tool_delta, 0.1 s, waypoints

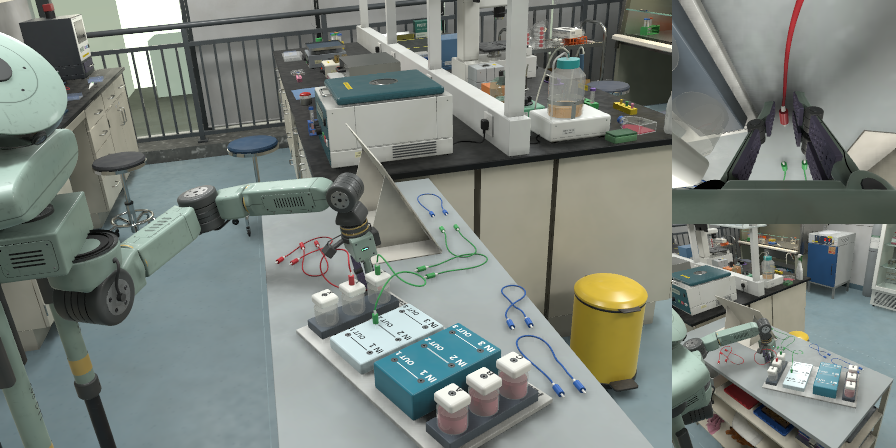R 20 728 1265, 16 98 6, -31 -1 95, 23. Base. Camera 750, -3 41 91, 100 8 0

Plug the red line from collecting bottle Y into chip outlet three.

R499499499499500500486 B500500500
